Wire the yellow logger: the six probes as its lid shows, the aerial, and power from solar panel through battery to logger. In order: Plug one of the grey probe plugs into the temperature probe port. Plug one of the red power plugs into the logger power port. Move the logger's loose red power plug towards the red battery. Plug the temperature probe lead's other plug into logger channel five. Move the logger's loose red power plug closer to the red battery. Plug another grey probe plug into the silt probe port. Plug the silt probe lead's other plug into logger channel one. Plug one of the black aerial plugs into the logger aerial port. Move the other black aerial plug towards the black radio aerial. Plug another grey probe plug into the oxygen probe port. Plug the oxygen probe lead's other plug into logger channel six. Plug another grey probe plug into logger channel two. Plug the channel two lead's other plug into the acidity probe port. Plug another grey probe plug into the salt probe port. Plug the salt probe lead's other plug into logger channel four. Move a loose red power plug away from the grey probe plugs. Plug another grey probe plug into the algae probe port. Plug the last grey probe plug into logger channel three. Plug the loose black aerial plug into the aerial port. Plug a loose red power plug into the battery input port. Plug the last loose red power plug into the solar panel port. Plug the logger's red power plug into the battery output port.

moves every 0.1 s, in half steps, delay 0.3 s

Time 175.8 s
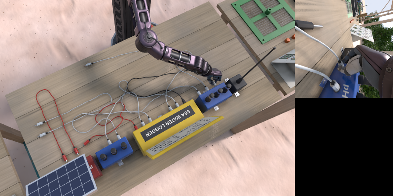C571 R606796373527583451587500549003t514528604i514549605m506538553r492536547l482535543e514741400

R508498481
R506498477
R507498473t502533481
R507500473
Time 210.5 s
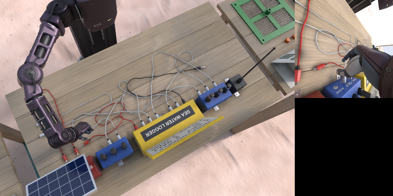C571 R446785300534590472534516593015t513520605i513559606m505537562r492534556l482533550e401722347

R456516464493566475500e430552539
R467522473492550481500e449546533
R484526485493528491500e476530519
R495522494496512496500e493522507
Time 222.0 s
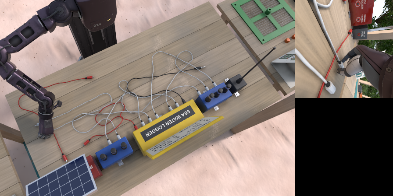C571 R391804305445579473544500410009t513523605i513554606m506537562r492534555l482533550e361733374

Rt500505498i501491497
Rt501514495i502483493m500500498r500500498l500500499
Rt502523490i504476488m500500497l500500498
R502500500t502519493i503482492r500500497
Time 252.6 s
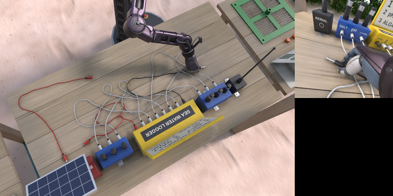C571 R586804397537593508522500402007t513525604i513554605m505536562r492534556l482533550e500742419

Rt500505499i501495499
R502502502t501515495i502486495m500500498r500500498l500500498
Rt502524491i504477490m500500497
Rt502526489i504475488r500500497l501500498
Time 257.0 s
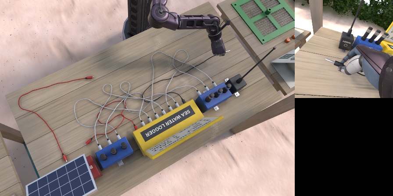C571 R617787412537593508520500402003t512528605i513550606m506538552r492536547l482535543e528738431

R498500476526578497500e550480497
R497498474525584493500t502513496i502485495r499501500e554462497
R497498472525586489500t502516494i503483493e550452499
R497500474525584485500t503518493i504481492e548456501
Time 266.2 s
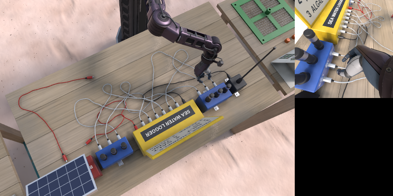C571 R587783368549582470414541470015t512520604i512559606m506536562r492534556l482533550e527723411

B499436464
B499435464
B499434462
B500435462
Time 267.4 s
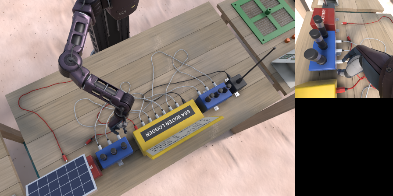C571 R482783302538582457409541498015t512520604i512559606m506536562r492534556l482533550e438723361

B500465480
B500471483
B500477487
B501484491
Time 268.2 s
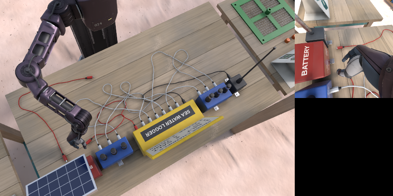C571 R441783287533582453409541508015t512520604i512559606m506536562r492534556l482533550e400723349

hold
hold
R488500503501490506500e492492503
R474500505501476514500e484482506
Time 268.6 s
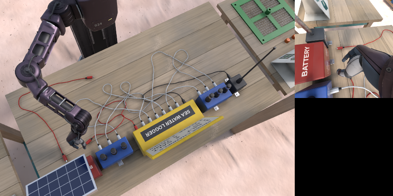C571 R441783287533582453409541507015t512520604i512559606m506536562r492534556l482533550e399723349

R448502507503454526500e465474514
R427506509502438536500e444478524
R411508513498428542500e423494534
R407512513494428543500e416508541
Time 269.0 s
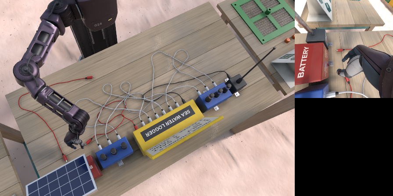C571 R436783287533585459406533494015t512520604i512559606m506536562r492534556l482533550e396720350

R422520508492440537500e426518540
R448528501490456525500e452522527
R476530496493474515500e477526512
R493524495e494518503
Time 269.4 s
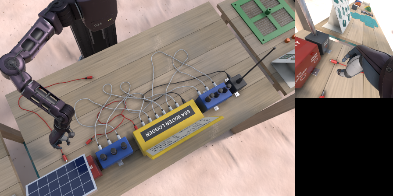C571 R420786289526592469412510454015t512520604i512559606m506536562r492534556l482533550e385720356

R502512496e502512498
R502504498500500500500
hold
hold
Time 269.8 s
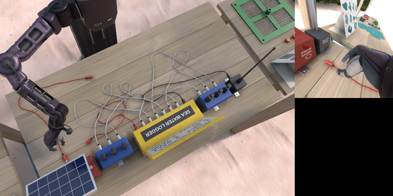C571 R415791288522593470419500441015t512520604i512559606m506536562r492534556l482533550e379724359

hold
hold
hold
R504498502
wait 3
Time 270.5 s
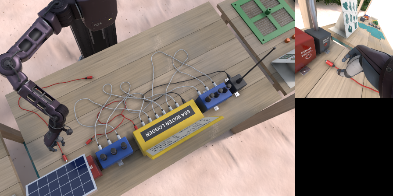C571 R415791288522593470419500441015t512520604i512559606m506536562r492534556l482533550e379724359

R503508494500504500500
R506520481500508500500
R509534467500512500500
R510540461500514500500
R511542467
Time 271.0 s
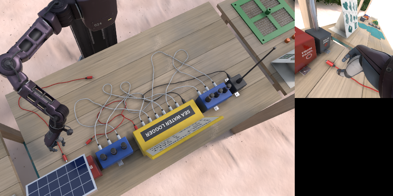C571 R415792287522593470419500442015t512520604i512559606m506536562r492534556l482533550e382725357

R508538479498508500500e531532487
R505530491
R502520496t500504500i500494500
R502510500
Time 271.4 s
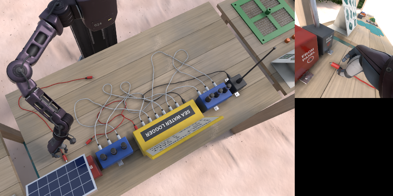C571 R417799280520593469415501448015t512520604i512559606m506536562r492534556l482533550e389728353

Rt500504500i500494500
Rt501504500i501493500
Ri501493500
Rt500504500i501493499
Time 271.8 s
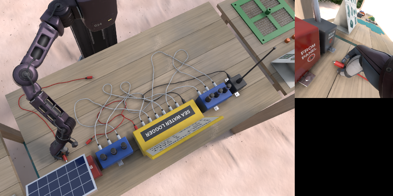C571 R417804279519593467414500449011t512522604i512555606m506536562r492534556l482533550e392732352

Rt500504500i501492499
Rt500505499i501493498
Rt501513496i503484494m500500498r500500498l500500498
Rt502522491i504477488m500500497
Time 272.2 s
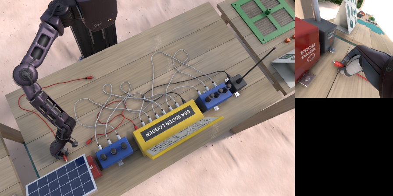C571 R417804279519593467414500449005t513525604i513549606m506536562r492534556l482533550e392732352

Rt502523490i504477488r500500497l501500498
R500496502t502521492i502479491m500500497l501500498
R500490502t501513496i501486495m500500497r500500498
R500476502t502511497i501488496r500500498l500500498
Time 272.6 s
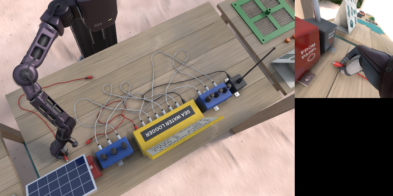C571 R418804279519593467414500449003t513526604i515547606m506536560r492534554l482533549e392732352

R500462502m500500497r500500498l500500498
R502444502r500500498
R502432504504500498500m500500498r500500498l500500498
R507434509509500487500
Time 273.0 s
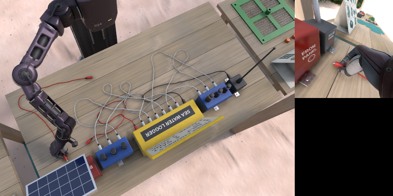C571 R418802279519593467414500449003t512526604i513547606m506537557r492534552l483533547e391731352

R512448515515502472500m500501498r500500498l500501498
R520474522524502457500e477482512
R526494521529502451500e483492510
R525514512524502459500t502514496i502487495r500501499l500501499
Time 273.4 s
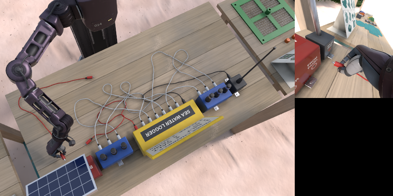C571 R418790280524593471414506450004t512526604i513547606m506537554r492534550l482533544e386726354

R522524498515502472500t503516495i503485494
R519530486t502512497i502488496
R516528480r499501499
R512522483
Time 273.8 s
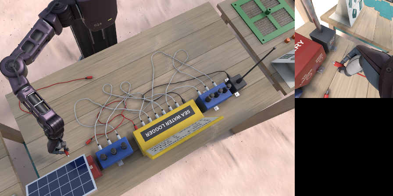C571 R423789283547587484419536454004t512526604i513547606m506538553r492534548l482534543e384725355

R509514489500500500500
R504506496
hold
hold
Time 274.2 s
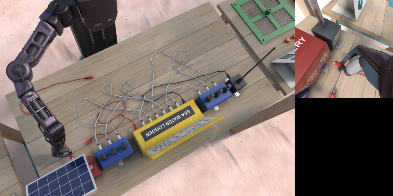C571 R426794280552584487421542456004t513526605i513548606m506538553r491535547l482535543e389728353

hold
R505500493500504500500
R510502483500508500500
R512502481500508502500
R511500487
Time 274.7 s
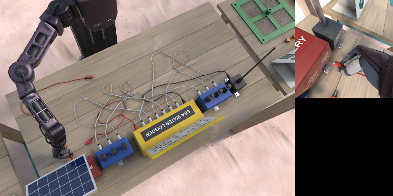C571 R427795279552584487421542456004t513526605i513548606m506538553r491535547l482535543e391729352

R509498489
R507498491
R505498493
hold
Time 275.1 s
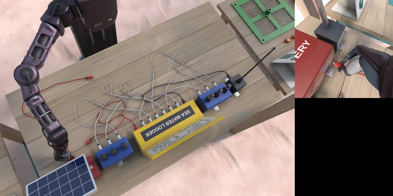C571 R428796275551585485419542459004t513526605i513548606m506538553r491535547l482535543e395730350

Rt503513496i502486495r500501500
Rt504515495i503484494
Rt504518494i503482492
R504498500t505527489i505473486
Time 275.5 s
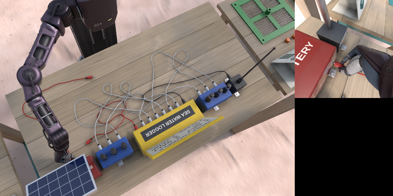C571 R429796274551585485419542460004t512526604i513548606m506538553r491535547l482535543e398731350

R510496495t506535481i506464476
R517496492t506536479i505462473
R521496488i507463474
R523496486
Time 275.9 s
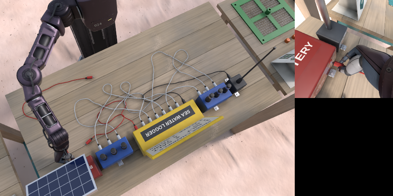C571 R429796274551585485419542460002t513528604i517548606m506538553r491536547l482535543e398731350

R524496483t509533481
R523496486t509531482i510460473
hold
Rt508531482
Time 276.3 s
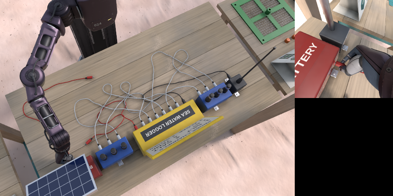C571 R430796272551585485418542460000t511531603i513550607m506538553r491536547l482535543e401731349

hold
R515498492
R514498495t508524488i507466482
R506498499t503508497i502487496
R501498506500500500500t501499500i500501500
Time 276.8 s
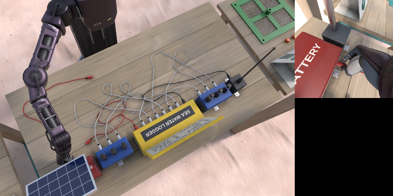C571 R431795271550585485418541460000t507532602i513551607m506538553r491536547l482535543e403732348

R499498506t501497500i500503500
R500496504t501495500i500504499
R499490506t503488501i500508498m500500502r500500501l500499503
R497480508t504490502m500499506r500498505
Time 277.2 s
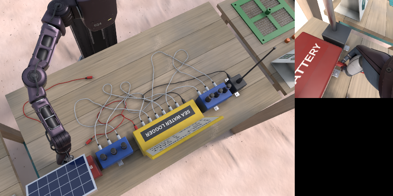C571 R431795271551585485418542460001t507531602i513553607m506538553r491536547l482535543e402731348

R492464517t504494502i500503499m500500505r500499504l500498505
R487450527i500499500m499500505l500499502
R476444545m499500504r500499503l500500501e440462522
R470442559i500498500m500499504l501500501
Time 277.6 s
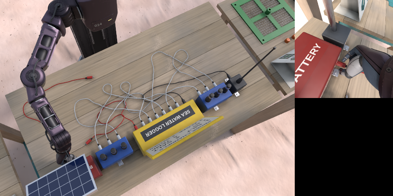C571 R431794272550585485418541460014t510522603i512560605m506537555r491535549l482534545e400730349

R465450570t501500500r500499503
R463460572
R470474559l500500501
R478484542r500500501l500500501
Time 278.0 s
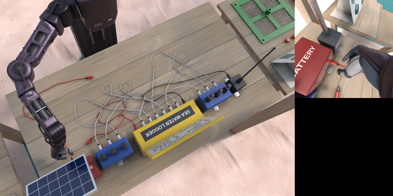C571 R427784279550585484418541460015t512520604i513560605m505536561r491534553l481533547e389724353

R490492523l500500501
R497496508l500500501
Rl500500501
hold
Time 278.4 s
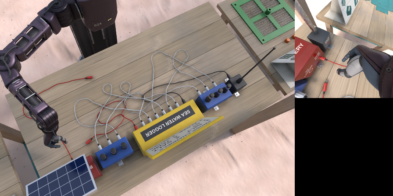C571 R421778290551585484418541460015t513520604i513559605m506536562r492533555l482533548e377722360

hold
B497502500
B488508500
B475516501
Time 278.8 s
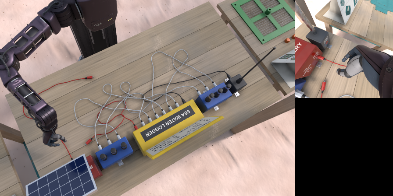C571 R420778291551585485418542460014t513520604i513559605m506536562r492533555l482533550e376722361

B463524501
B454530501
B449533501
B449533501
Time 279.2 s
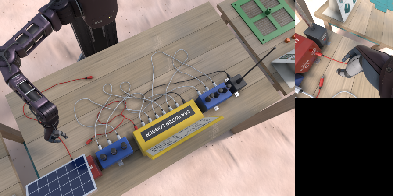C571 R421778301551585485418542460014t513520604i513559605m506536562r492533555l482533550e376722371

B454530501
B462525501
B473517501
B486509500
